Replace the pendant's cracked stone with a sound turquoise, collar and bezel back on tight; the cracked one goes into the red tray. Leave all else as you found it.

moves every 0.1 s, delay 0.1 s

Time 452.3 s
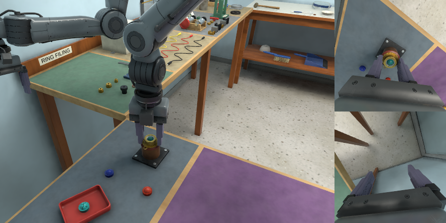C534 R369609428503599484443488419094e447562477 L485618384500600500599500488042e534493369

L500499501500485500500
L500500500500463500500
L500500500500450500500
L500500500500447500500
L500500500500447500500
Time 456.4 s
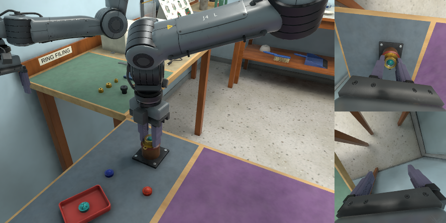C534 R369609428503599484443488419094e447562477 L485618384500600500583500444032e553525372

L500500500500549500500
L500500500500552500500e493484494
L500500500500553500500
L500500500500553500500
L500500500500553500500
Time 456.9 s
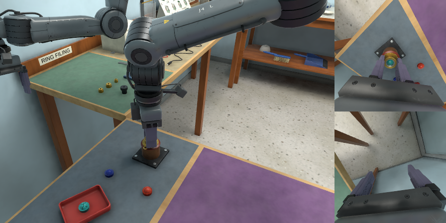C534 R369609428503599484443488419094e447561477 L485618384500600500510500401032e550518369

L500500500500553500500e491484496
L500499500500552500500
L500499500500552500500
L500499500500553500500e490483498
L500499499500553500500
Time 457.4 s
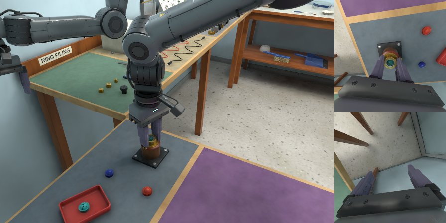C534 R369609428503599484443488419094e447562477 L485618384500600500421500439032e546511367

L500499499500553500500
L500499499499553500500e488482500
L500499499499552500500
L500499499500552500500e495490500
L500499499500553500500e498496500
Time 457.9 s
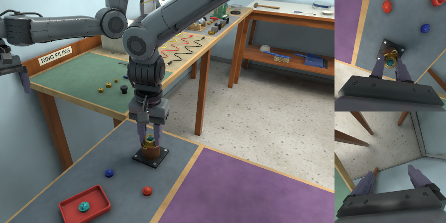C534 R369609428503599484443488419094e447562477 L485618384500600500406500535032e540501367

L500499499500553500500e499497500
L500499499500553500500e500499500
L500499500500553500500e503500499
L500499500500553500500e503501499
L500499500500553500500e499499500
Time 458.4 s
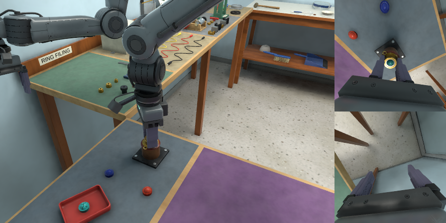C534 R369609428503599484443488419094e447562477 L485618384500600500480500598032e539500367

L499499500500548500500e500500500
L500500500500540500500
L500500500500529500500e499497500
L500500500500520500500e504502499
L500500500500511500500
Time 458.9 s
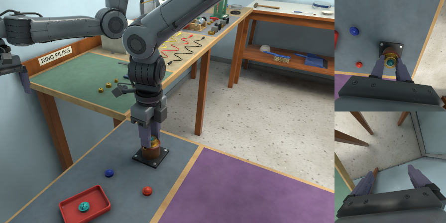C534 R369609428503599484443488419094e447562477 L485617384500600500557500582033e539500367

L500500500500504500500
L500500500500502500500
hold
L500500500500501500513
hold
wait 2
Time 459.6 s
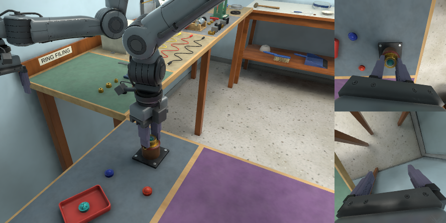C534 R369609428503599484443488419094e447562477 L485617384500600500565500576032e540501367

hold
hold
hold
hold
L500493500500500500525
L500485500500499501500
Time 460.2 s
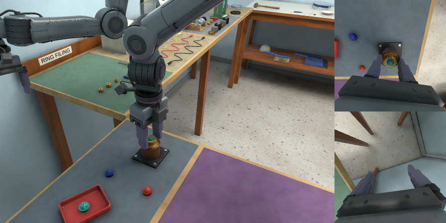C534 R369609428503599484443488419094e447562477 L485617384500600500565500576052e540500367

L500482500500494504500
L500482501501490507500
L501483502501487509500
L503485503501486510500
L504486504501485510500
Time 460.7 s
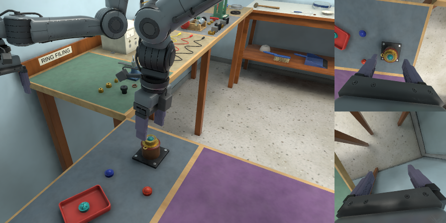C534 R369609428503599484443488419094e447562477 L485607385488599500551506586070e548496363

L504487504501485510500
L504489504501485511500
L506490504501486511500
L506491505501486510500
L506491504501485510500
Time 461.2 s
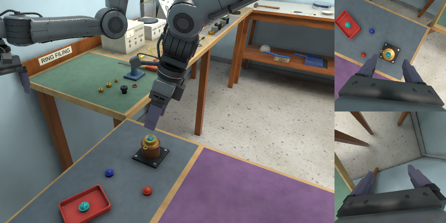C534 R369609428503599484443488419094e447562477 L488601387469595495523512597070e565497359

L506492504500485510500
L506493505500486510500
L506493505501486510500
L507493504501486511500
L508492504501486511500
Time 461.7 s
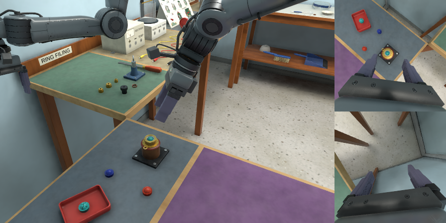C534 R369609428503599484443488419094e447562477 L492596390454588486493512599070e579501359

L509492505501486510500
L508492505500485510500
L509493505500485510500
L510493506501486510500
L510492506501487510500e520515510
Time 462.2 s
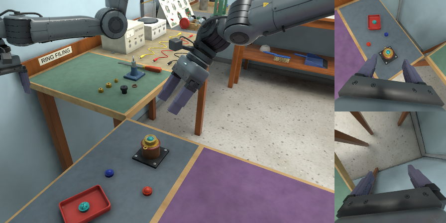C534 R369609428503599484443488419094e447562477 L497592392444578472463507593070e593507362

L510493505500489509500e517520512
L509494504500491507500e512521512
L506495502500494505500e507517510
L503497500500496503500e504512507
hold
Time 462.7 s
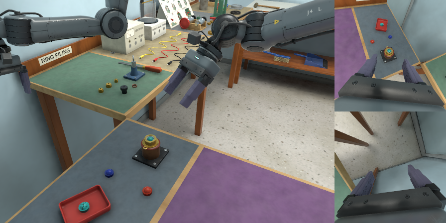C534 R369609428503599484443488419094e447562477 L502589395440571463447500585070e602517368

hold
hold
L500500500
hold
hold
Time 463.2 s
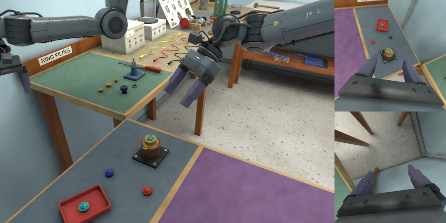C534 R369609428503599484443488419094e447562477 L502589395440571462447500585070e602518369

hold
hold
hold
hold
hold
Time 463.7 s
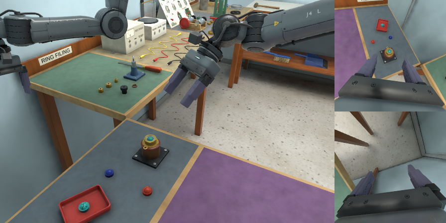C534 R369609428503599484443488419094e447562477 L502589395440571462447500585070e602518369

done
